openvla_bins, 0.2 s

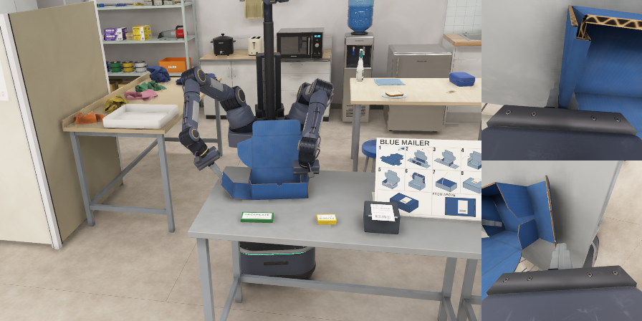R -94 60 2025, 57 72 39, -82 52 23, 0. L 283 93 2027, 4 67 74, -100 3 2, 10. Base. Camera 912, -5 -92 -39

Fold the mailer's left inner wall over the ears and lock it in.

142 115 122 141 119 124 46 128 128 128 128 128 128 21 128 128 128
